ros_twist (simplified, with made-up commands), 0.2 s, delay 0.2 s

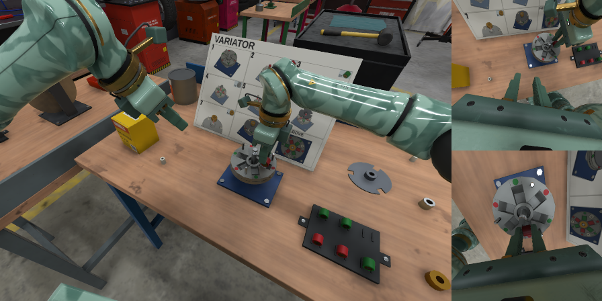R 498 -1 126, -1 1 -100, 96 -27 -2, 19. L 423 195 268, 39 -32 -86, -64 -77 -1, 27. Base. Camera 120 19 519, 68 16 -72, 23 -97 0

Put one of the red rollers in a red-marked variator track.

right_twist: {linear: {x: 0.001, y: 0.000, z: -0.028}, angular: {x: 0.00, y: 0.00, z: 0.00}}
right_gripper: {position: 0.015}
left_twist: {linear: {x: 0.000, y: 0.000, z: 0.000}, angular: {x: 0.00, y: 0.00, z: 0.00}}
left_gripper: {position: 0.027}
cmd_vel: {linear: {x: 0.000, y: 0.000}, angular: {z: 0.00}}
